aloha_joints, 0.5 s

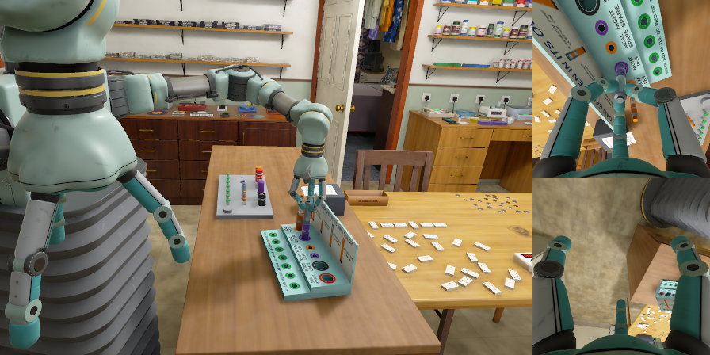R joints -19 125 32 112 -88 103 95, 379 -359 381, 0 0 -100, 0 100 0, 142, tips 0 -82 147, 71 41 147, -71 41 147. L joints 98 44 -110 83 -109 90 -144, 560 313 143, 1 0 -100, -90 -43 -1, 12, tips 0 14 145, 15 -4 146, -9 -9 145. Torso joints 474. Base. Camera 579 -617 592, -14 92 -37, 98 17 4
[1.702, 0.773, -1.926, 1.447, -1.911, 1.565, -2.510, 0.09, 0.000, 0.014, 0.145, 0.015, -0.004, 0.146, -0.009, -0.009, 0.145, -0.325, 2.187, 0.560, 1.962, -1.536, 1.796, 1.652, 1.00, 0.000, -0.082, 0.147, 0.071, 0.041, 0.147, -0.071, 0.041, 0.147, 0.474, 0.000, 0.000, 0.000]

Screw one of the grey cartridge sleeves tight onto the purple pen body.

[1.702, 0.768, -1.930, 1.438, -1.902, 1.575, -2.528, 0.00, 0.000, 0.012, 0.144, 0.012, -0.002, 0.145, -0.007, -0.007, 0.143, -0.325, 2.188, 0.560, 1.962, -1.535, 1.796, 1.652, 1.00, 0.000, -0.082, 0.147, 0.071, 0.041, 0.147, -0.071, 0.041, 0.147, 0.474, 0.000, 0.000, 0.000]
